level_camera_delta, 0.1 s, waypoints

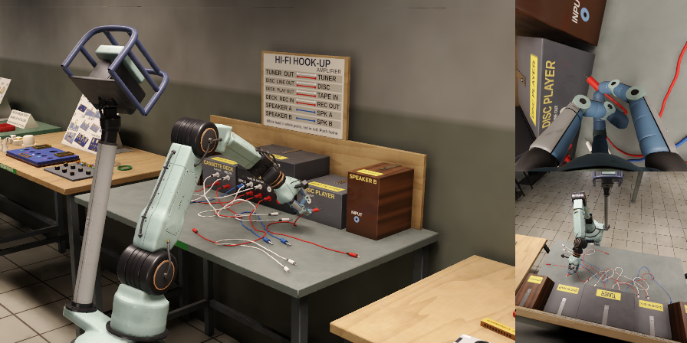R 170 667 2140, 67 70 24, -66 71 -24, 13, tips 0 28 102, 7 0 143, -9 1 143. Base. Camera 745, 0 24 97, 100 0 0

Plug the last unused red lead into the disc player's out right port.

R464520560501469501487t500500500i487500493m513498493 B500500500
